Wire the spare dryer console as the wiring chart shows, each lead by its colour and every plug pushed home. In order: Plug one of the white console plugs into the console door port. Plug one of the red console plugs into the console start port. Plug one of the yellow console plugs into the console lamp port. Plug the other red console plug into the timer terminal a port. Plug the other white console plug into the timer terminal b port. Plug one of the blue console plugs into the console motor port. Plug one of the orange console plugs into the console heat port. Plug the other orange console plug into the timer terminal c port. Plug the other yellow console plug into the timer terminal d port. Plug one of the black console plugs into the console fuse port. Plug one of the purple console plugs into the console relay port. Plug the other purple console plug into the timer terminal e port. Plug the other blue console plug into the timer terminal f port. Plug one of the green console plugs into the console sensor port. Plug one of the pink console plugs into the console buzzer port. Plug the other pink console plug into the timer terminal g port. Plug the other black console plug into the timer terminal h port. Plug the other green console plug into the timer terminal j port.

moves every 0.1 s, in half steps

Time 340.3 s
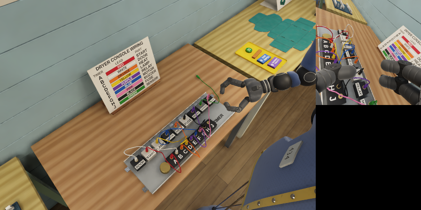C554 R573695406409540495474452584040t500468658i515530660m485530660e676559444

R484478610541480471500
R483494618541478469500
R481500618541474469500
R483500618540472467500
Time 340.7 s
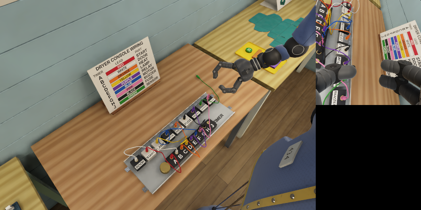C554 R569694431420560495450438560040t500468658i515530660m485530660e671537439

R483500618540470467500e456444497
R485498617538468468500e447454503
R485500617536468466500e440464508
R485500617534466467500e433472514
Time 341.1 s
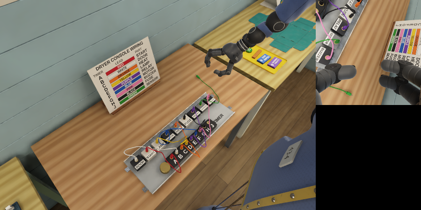C554 R566695457437578497425440528040t500468658i515530660m485530660e660526439

R486498619532464465500e422478520
R488502613526464468500e431496524
R490510600521468471500e438514527
R491518588520472476500e433522530
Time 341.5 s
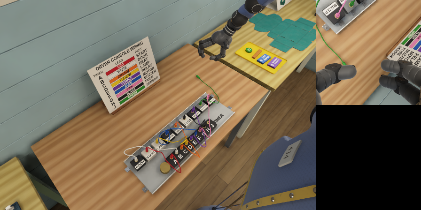C554 R564697481457590499410457496040t500468658i515530660m485530660e646524443

R495534564516474478500e425528534
R496550542512476481500e426540538
R499562527511478482500e436552538
R500570520511478482500e469574539
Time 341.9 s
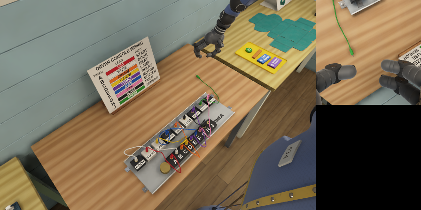C554 R563708493470596500408471475040t500468658i515530660m485530660e631530449

R502580512511478482500e498598541
R505586505511478482500e506606540
R504578501509480484500e505602534
R502568502505484487500e489584527
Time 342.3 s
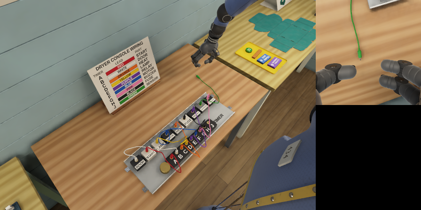C554 R564726495483599502410486458040t500468658i515530660m485530660e631549457

R502560502504486489500e462562522
R500560500504486489500
R498564500504486489500
R500568502504486491500
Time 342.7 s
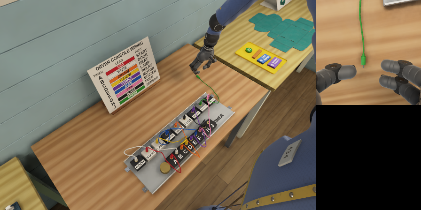C554 R564740496491600503414494448040t500468658i515530660m485530660e620559461

R503566504503490493500
R504556501501494496500
R502538500
R502516498
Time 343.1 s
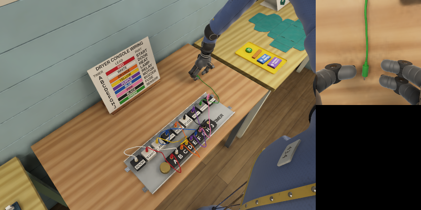C554 R564753497495600503417498444040t500468658i515530660m485530660e611568463

hold
hold
hold
hold
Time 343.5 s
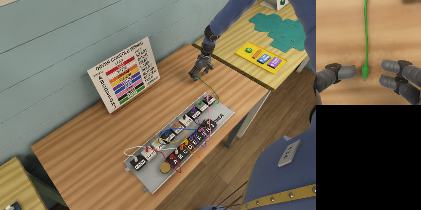C554 R564754497495600504417498444040t500468658i515530660m485530660e611568463

R502500500502502502500t500504500i500498500m500498500e484508501
R502502500502504502500t500507500i500495500m500495500e480504500
R504500497e482510502
Ri500495500m500495500e486508501
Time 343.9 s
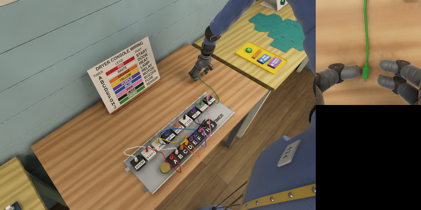C554 R565755498494600505416498445030t500474658i515527660m485527660e608568462

Ri500495500m500495500
R502496498502502500500t500501500i500495500m500495500
Rt500502500i500495500m500495500
R500498498500500500500t500503500i500495500m500495500
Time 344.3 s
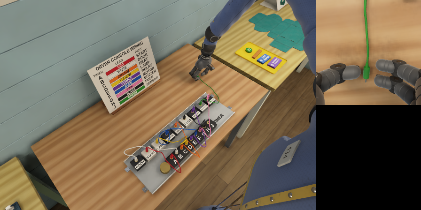C554 R565755498494600505416498446023t500475658i515521660m485521660e607568462

Rt500504500i500495500m500495500
R502496498t500504500i500495500m500495500
Rt500504500i500495500m500495500
Rt500504500i500495500m500495500
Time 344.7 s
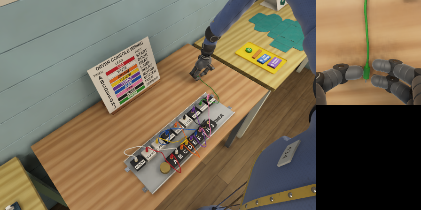C554 R565755498494600505416498446012t500480659i515515660m485515660e607568462

Rt500504500i500495500m500495500
R501494496t500504500i500495500m500495500
Rt500504500i500495500m500495500
Rt500505500i500496500m500496500
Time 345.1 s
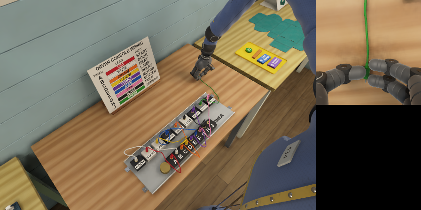C554 R565754497494600505416498446002t500485659i515509660m485509660e608567462

Rt500505500
Rt500505500
Rt500500499
Rt500502498i500497499m500498499
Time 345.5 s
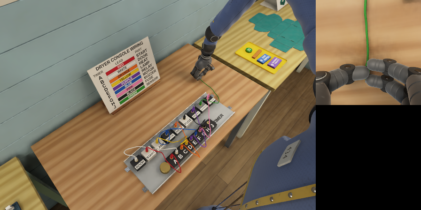C554 R565754497494600505416498446000t500490658i515507660m485507660e608567462

Rt500503497i500496498m500496498
Rt500504498i500496498m500496498
hold
Rt500500501i500501500m500501500
Rm500501500
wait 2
Rt500502499i500498499m500498499
Rt500503497i500496498m500496498
Rt500502499i500498499m500498499
Rt500499500i500500501m500500501
Rt500499501i500501501m500501501
hold
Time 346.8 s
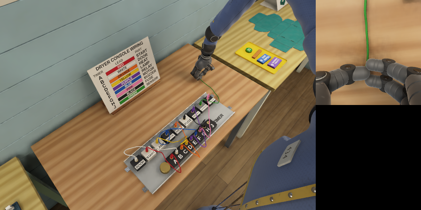C554 R565754497494600505416498446000t500491658i515505660m485505660e608567462

hold
R502492498t500499500i500502500m500502500
R502488498t500491502i500510501m500510501
R502486498t500484501i500520501m500520501
R500488498t500480502i500517500m500517500
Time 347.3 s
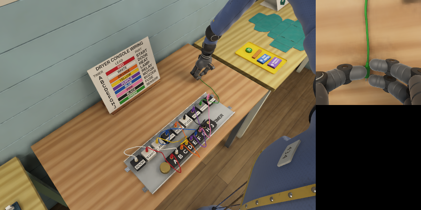C554 R565753498494600505416498446010t500482659i515515661m485515661e608566462

R500490498t500485501i500516500m500516500
hold
hold
hold
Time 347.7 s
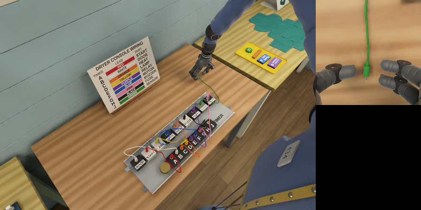C554 R565752498494600505416498446040t500468660i515530661m485530661e609566462

Rt500500499
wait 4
R501506496e494520501
R502520498e494534501
R502528498e496542503
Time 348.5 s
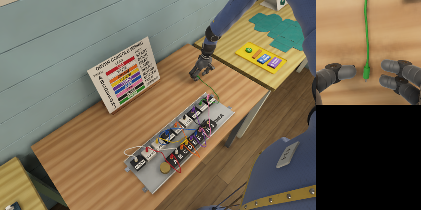C554 R565755497494600505416498446040t500468659i515531661m485531661e608568462

R500522498e496536503
Re496520501
hold
hold
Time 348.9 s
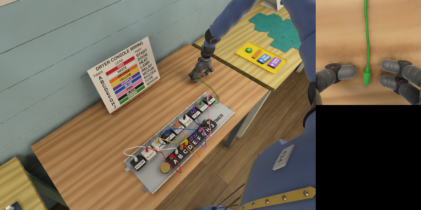C554 R565758498494600505416498446040t500468659i515531661m485531661e609572462

hold
hold
Rt500506499i500494499m500494499
R502496498500502500500
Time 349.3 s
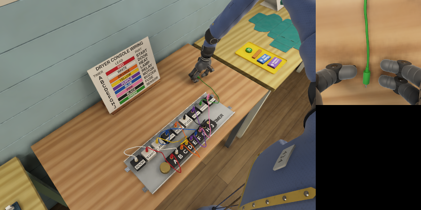C554 R565758498494600505416498446035t500470659i515528660m485528660e608572462

R502496498502504502500t500505500
R502498498i500495500m500495500
R502500498500502500500t500502500i500495500m500495500
R502500498500502500500t500503500i500495500m500495500
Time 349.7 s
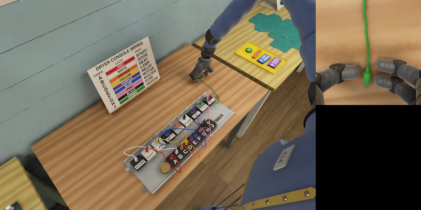C554 R565759498494600506415498448025t500474659i515522660m485522660e609572462

R500500498t500504500i500495500m500495500
Rt500504500i500495500m500495500
Rt500504500i500495500m500495500
R502496498t500504500i500495500m500495500
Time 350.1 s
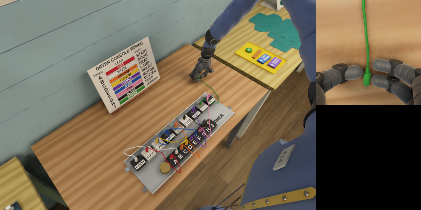C554 R565759498494600506415498448014t500479659i515516660m485516660e609572462

Rt500504500i500495500m500495500
Rt500504500i500495500m500495500
Rt500505499i500495500m500495500
Rt500500499i500495500m500501500
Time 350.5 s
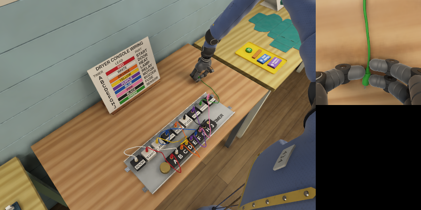C554 R565759498494600506415498448005t500483659i515510660m485512661e609572462

Rt500501499i500499500m500499499
Rt500503498i500498498m500496498
hold
Rt500504499i500499499
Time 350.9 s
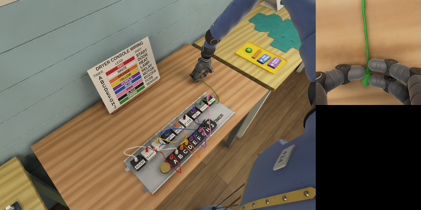C554 R565759498494600506415498448004t500483658i515509659m485511660e609573462

hold
hold
R502480498
R502460498i500498499
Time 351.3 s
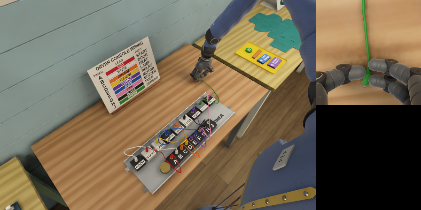C554 R565757498494600506415498448004t500484659i515509659m485512660e610572462

R499436496500504502500
R500422492499508504500e539456490
R498420482496516511500e532442485
R497424474495522517500e523440483
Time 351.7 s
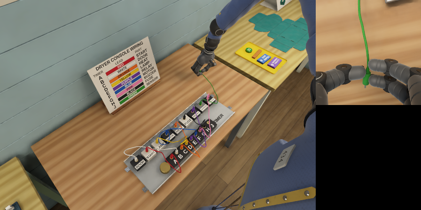C554 R565742496488599505411492456004t500484659i515509659m485512660e618560460

R498428468494526520500e514438481
R500432449490534522500e518436478
R501434426485542528500e521438475
R501440406480550533500e518444476
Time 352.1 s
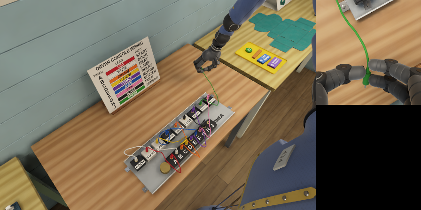C554 R564728483471596503405472483004t500484659i515509659m485512660e622544454

R503450393475558536500e509458482
R504460389469560537500e527484490
R505464393464560536500e576508493
R507464396461558537500e611524492
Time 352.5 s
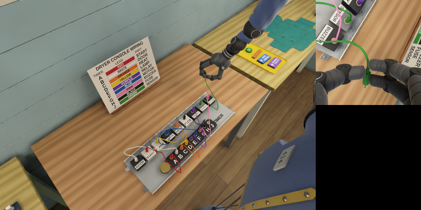C554 R564719461449586501419451532003t500484659i515509659m485512660e629536450

R510462400457556537500e613534491
R511464402453552538500e599542494
R509466402448548537500e587552496
R509470402446546537500e580564500
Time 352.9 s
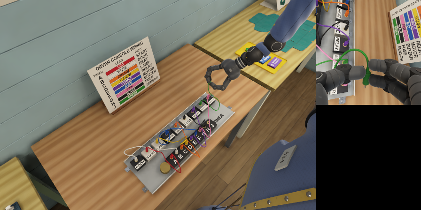C554 R566711441428569498453453575003t500484659i515509659m485512660e649542448

R508476400445542540500e577582505
R505486397443536542500e570608512
R499498394444530544500
R494514399449522541500
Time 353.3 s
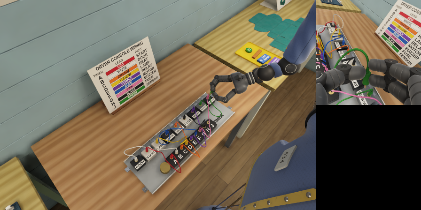C554 R565708420411544496485480597003t500484659i515509659m485512660e664561449

R493532414463512538500e553670508
R493540424473506536500e543668501
R496550440480502533500e549666482
R502560461490502529500
